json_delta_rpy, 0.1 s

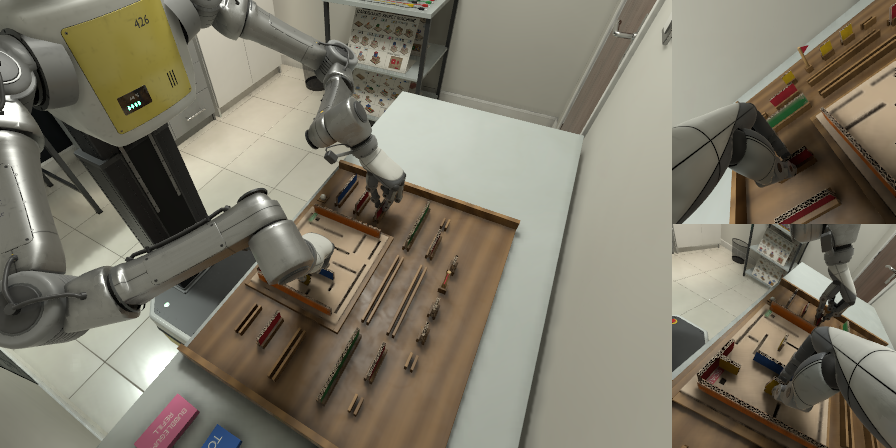R 584 -111 64, -13 -8 -99, -1 100 -7, 0, tips 17 41 134, 18 58 136, 7 48 68, -11 47 60. L 634 162 46, 0 0 -100, -100 0 0, 0, tips 17 -39 135, 18 -58 136, 6 -47 80, -11 -43 71. Base. Camera 865 -427 698, -35 55 -76, 86 50 -3

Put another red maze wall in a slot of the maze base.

{"right": {"position": {"x": 0.9, "y": 1.3, "z": -1.1}, "rotation": {"roll": 0.1, "pitch": -0.3, "yaw": 0.0}}, "left": {"thumb": {"thumb_x": 1.0, "thumb_y": -4.4, "thumb_z": -0.8}, "index": {"index_x": 1.1, "index_y": 3.9, "index_z": -1.0}, "ring": {"ring_x": 0.0, "ring_y": 0.0, "ring_z": -1.1}}}
